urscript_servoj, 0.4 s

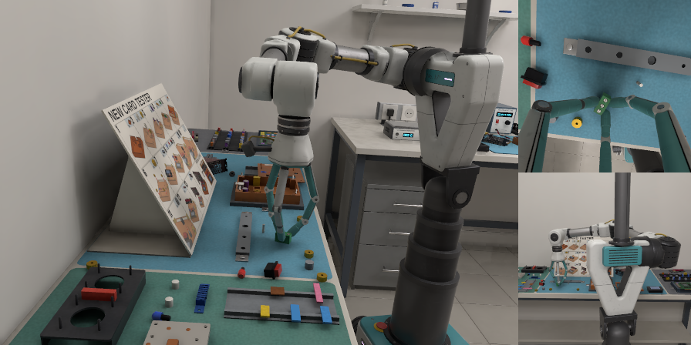R joints 102 -8 -102 63 -78 82 13, 515 222 29, 0 -1 -100, -54 -84 1, 14, tips 0 -15 199, 10 7 199, -9 7 199. Torso joints 290. Base. Camera 739 961 398, -21 -93 -31, -98 20 6
servoj([1.7802, -0.1362, -1.7845, 1.1072, -1.3610, 1.4269, 0.2205])
rq_move(235)
set_thumb([0.000, -0.015, 0.199])
set_index([0.010, 0.007, 0.199])
set_middle([-0.009, 0.007, 0.199])
set_torso([0.290])
set_base([0.000, 0.000, 0.0000])

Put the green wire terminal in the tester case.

servoj([1.7923, -0.1348, -1.7758, 1.1076, -1.3535, 1.4384, 0.2194])
rq_move(255)
set_thumb([0.000, -0.008, 0.197])
set_index([0.008, 0.002, 0.197])
set_middle([-0.006, 0.000, 0.197])
